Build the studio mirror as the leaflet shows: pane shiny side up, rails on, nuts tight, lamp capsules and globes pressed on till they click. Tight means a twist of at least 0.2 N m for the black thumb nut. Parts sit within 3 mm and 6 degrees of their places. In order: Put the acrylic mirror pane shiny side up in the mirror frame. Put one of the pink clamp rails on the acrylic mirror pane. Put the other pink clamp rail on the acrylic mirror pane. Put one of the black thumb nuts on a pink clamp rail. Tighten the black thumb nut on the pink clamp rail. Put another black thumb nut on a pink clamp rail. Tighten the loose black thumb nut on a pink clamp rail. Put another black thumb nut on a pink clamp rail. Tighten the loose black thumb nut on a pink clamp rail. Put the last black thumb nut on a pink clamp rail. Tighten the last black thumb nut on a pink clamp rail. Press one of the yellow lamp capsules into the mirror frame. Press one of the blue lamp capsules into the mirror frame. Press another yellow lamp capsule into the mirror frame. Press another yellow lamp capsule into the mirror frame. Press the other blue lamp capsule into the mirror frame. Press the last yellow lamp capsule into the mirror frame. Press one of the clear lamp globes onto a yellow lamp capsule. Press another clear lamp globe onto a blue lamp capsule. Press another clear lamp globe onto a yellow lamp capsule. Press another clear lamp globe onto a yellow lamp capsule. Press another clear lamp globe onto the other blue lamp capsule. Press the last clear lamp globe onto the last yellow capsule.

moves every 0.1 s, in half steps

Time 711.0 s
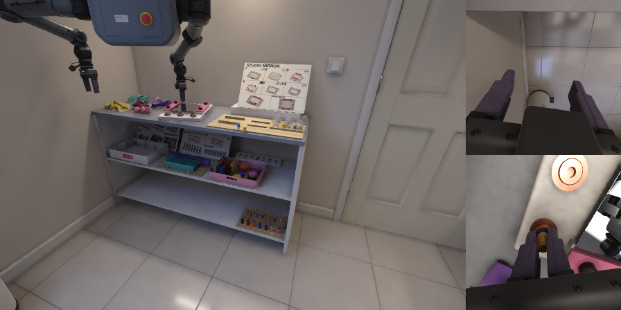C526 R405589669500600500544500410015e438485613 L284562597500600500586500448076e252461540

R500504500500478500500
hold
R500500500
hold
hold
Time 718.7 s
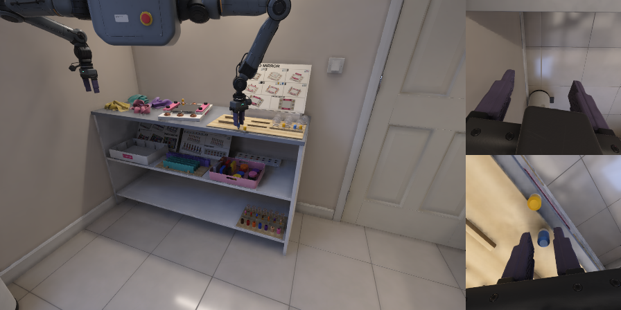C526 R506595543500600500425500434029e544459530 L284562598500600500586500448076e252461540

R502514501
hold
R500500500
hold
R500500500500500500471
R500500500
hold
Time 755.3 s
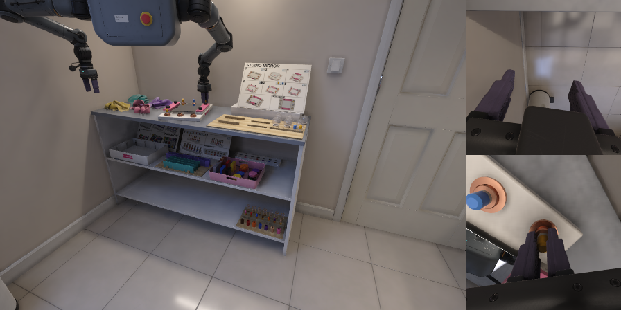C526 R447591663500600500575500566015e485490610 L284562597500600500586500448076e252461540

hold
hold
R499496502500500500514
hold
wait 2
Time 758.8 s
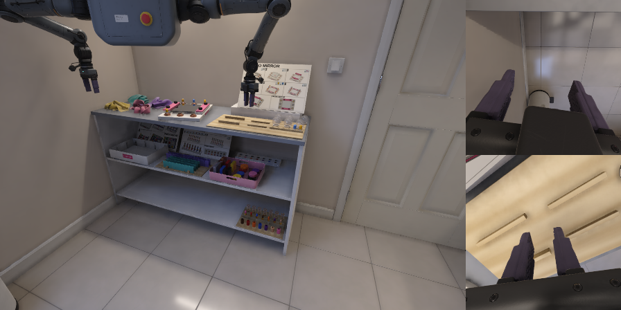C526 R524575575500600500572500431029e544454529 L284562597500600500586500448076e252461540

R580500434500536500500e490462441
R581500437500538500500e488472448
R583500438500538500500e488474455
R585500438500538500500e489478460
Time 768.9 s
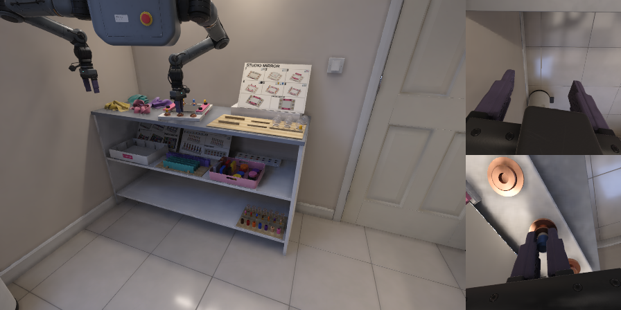C526 R415590592500600500452500412015e477486613 L284562597500600500586500448076e252461540

R500506500
R500512500
R500514500
R500514500
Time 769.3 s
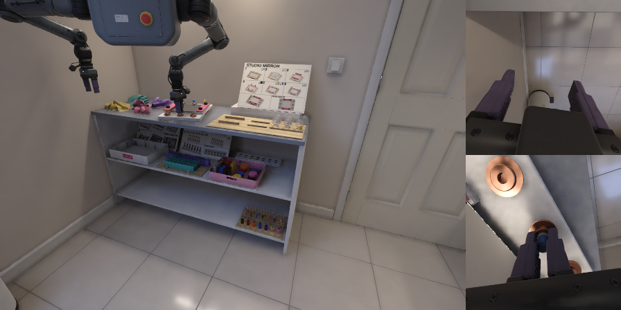C526 R415591592500600500452500412015e477487613 L285562597500600500586500448076e252461540

R500518500
R500522500
hold
hold
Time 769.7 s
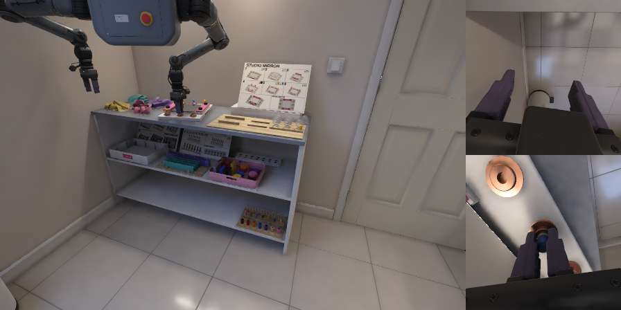C526 R415591592500600500452500412015e477487613 L285562598500600500586500448076e252461540

R501512498
R501506498
R500500500
R500496500
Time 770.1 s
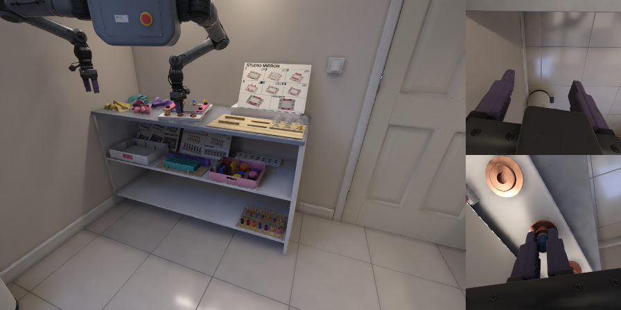C526 R415591592500600500452500412015e477487613 L284562597500600500586500448076e252461540

hold
hold
R500496500500500500514
hold
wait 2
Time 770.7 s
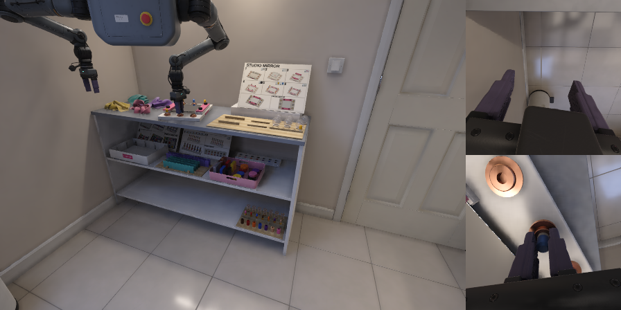C526 R415591592500600500452500412026e478487613 L284562597500600500586500448076e252461540

hold
hold
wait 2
R500480500e500482507
R503456500
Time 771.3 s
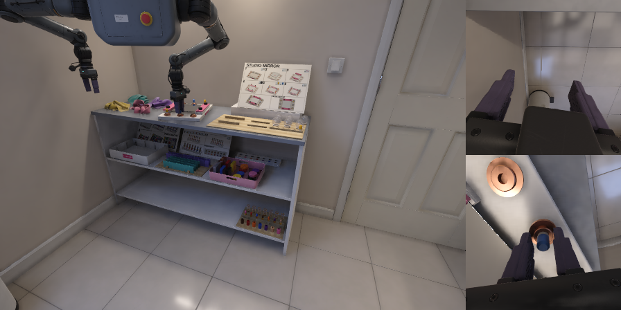C526 R415589592500600500452500412029e477486614 L284562597500600500586500448076e252461540

R514440498500498500500
R527436490498494499500
R550452481498488499500
R571476476500484500500
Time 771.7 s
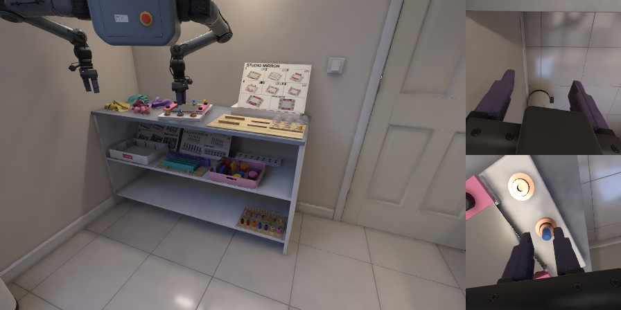C526 R421577590500600500457500410029e484478614 L284562598500600500586500448076e252461540

R591492468500480500500e587478471
R600498465500476500500
R603500465500476500500
R602500462500476500500e623500413
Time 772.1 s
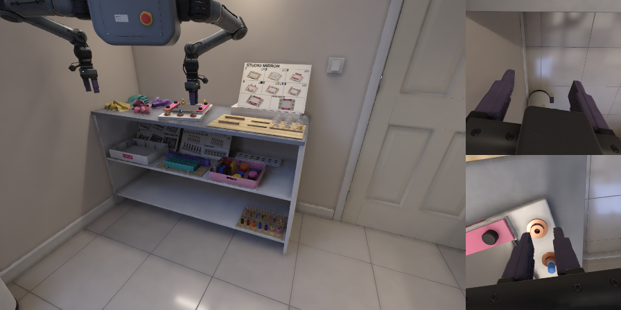C526 R440575584500600500470500405029e506474605 L284562598500600500586500448076e252461540

R602500462500476500500e630508381
R604500463498476499500e621500363
R603500465498476499500
R603502465500476500500e592472335
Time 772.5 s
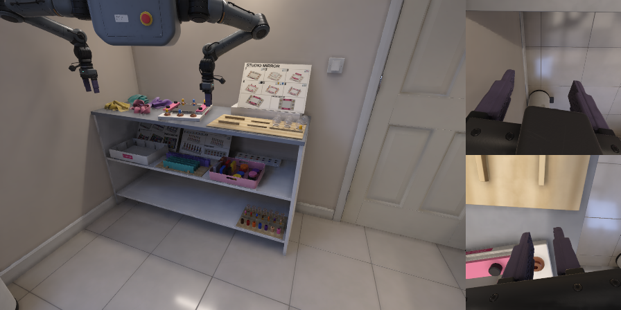C526 R465575575500600500490500400029e533473576 L284562597500600500586500448076e252461540

R604502463500476500500
R607500463500474500500
R603500465502474501500
R602500462500476500500
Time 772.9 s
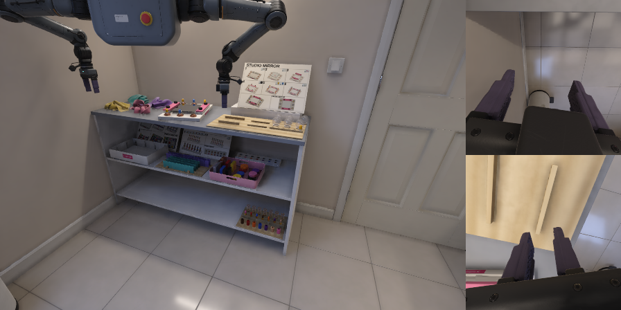C526 R488575567499600500509500400029e544463539 L285562597500600500586500448076e252461540

R603500465501476498500
R603500465500476500500e486464385
R604500463500476500500
R603500465500474500500
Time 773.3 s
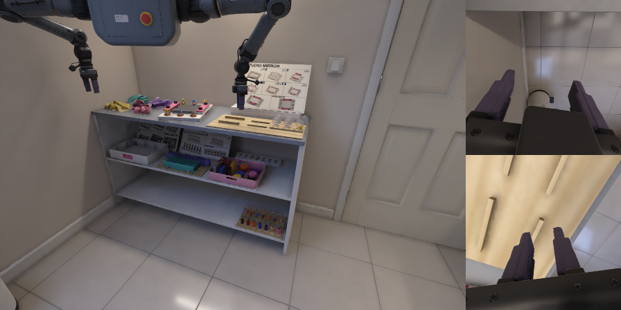C526 R511575559500600500526500404029e542455514 L284562597500600500586500448076e252461540

R603500465500474500500
R603500465500476500500e482476453
R601500464500476500500e485482465
R603500465501476498500e489482478
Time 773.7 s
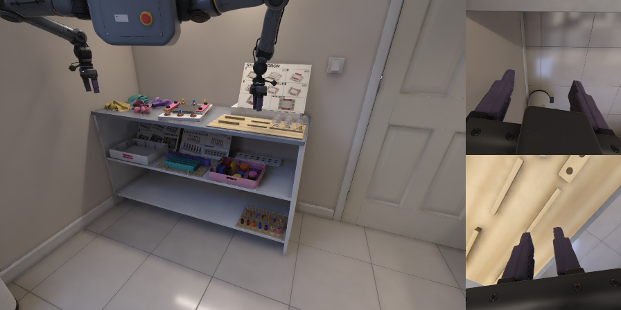C526 R534575552499600500544500410029e538449504 L284562597500600500586500448076e252461540

R604500463501476498500e492486487
R603500465500476500500e496492492
R603500465500476500500
R602500466500476500500
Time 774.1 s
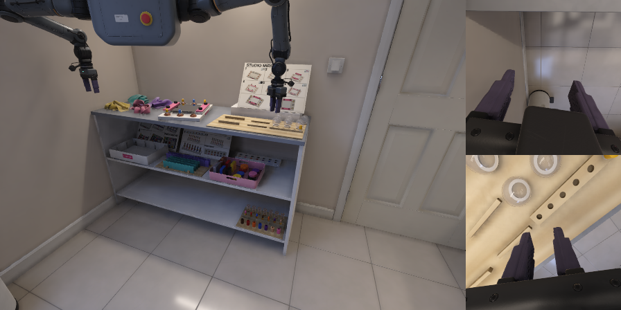C526 R557575544500600500560500420029e537447502 L284562597500600500586500448076e252461540

R600500465500476500500
R593500468500478500500
R578502472501482498500e509512521
R567504478501486498500e507516515
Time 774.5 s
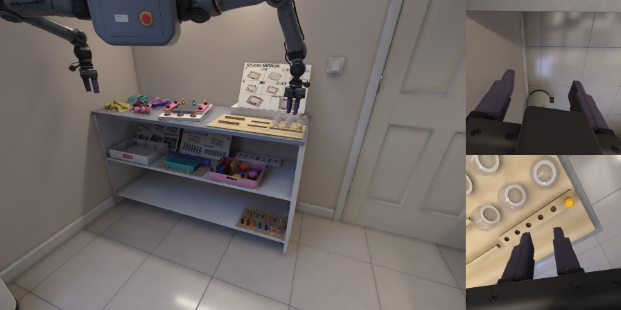C526 R578576537499600500572501431029e539448508 L285562597500600500586500448076e252461540

R557512481498488499500
R549520483498488499500
R531524487500492500500
R515524493
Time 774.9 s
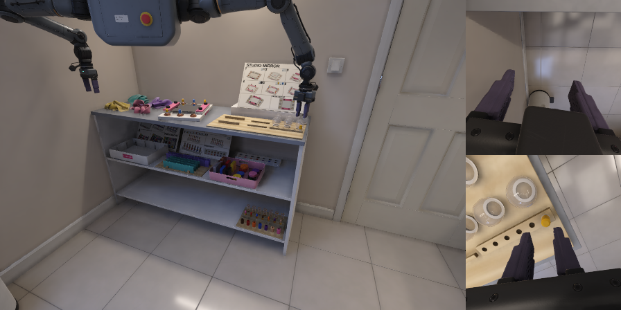C526 R588579534500600500578500437029e542452514 L284562598500600500586500448076e252461540

R506514499
hold
hold
R500500500
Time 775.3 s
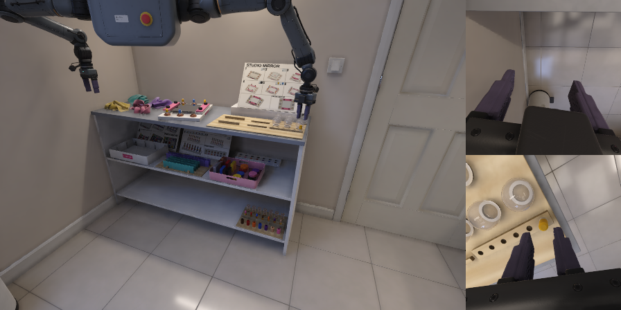C526 R589581533499600500578500437029e542453515 L284562597500600500586500448076e252461540

R500504500
R500520500
R498538499
R497552500
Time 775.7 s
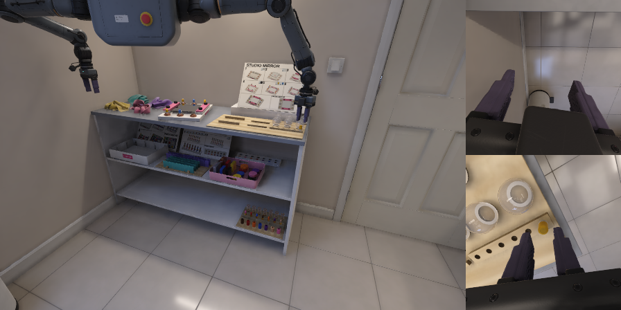C526 R589584533500600500578500437029e543456518 L285562597500600500586500448076e252462540

R500556500
R504544501500498497500e508524555
R503528500e506514551
R498516496500500500500
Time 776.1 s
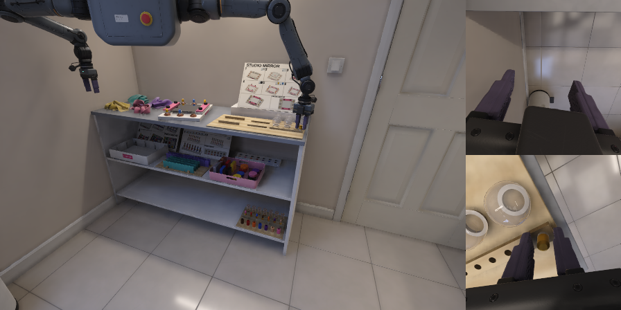C526 R589595533500600500578500438029e544462529 L284562597500600500586500448076e252461540

hold
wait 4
R500500500500500500471
hold
hold
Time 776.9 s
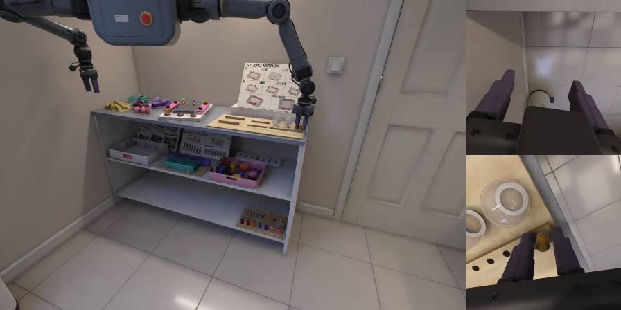C526 R589596533500600500578500438029e544462530 L284562597500600500586500448076e252461540

hold
hold
hold
hold
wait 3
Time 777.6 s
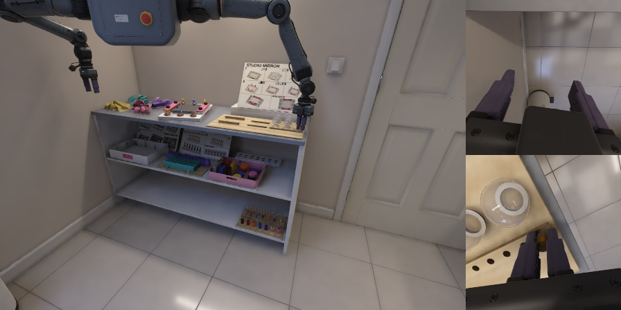C526 R589596533500600500578500438015e544462530 L284562597500600500586500448076e252461540

R500480500
R499456502e498464462 Le498500499
R499434502
R494424505
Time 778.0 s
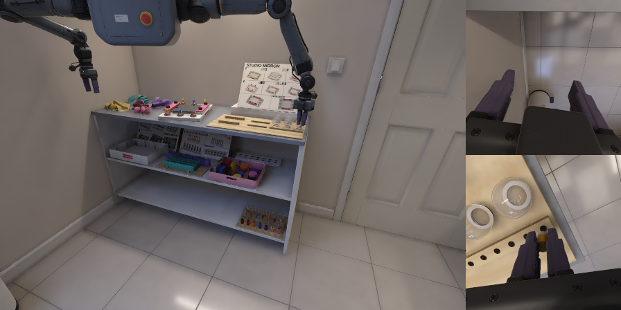C526 R588590533500600500578500438015e544455523 L284562597500600500586500448076e252461540

R476430517500504500500
R454448531
R435472544500506503500
R422492552500508503500
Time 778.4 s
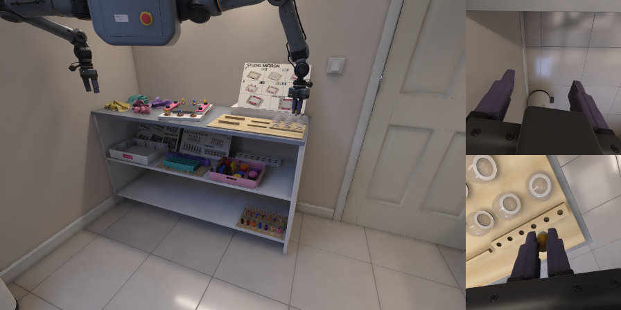C526 R579575539500600500576500435015e541445514 L285562597500600500586500448076e252461540

R413500558500508500500
R409500560500508500500e497500490
R408500558500508500500e499506494
R406502557500508500500e504510505
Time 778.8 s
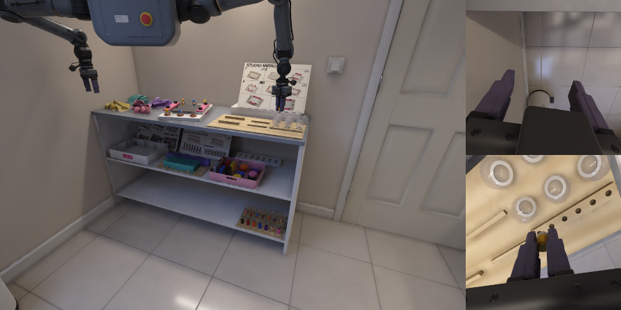C526 R562575551501600500573500431015e540444513 L284562597500600500586500448076e252462540

R405502555499508502500e507512515
R403500554500508503500e507516517
R402500549500508500500
R401500547500508500500
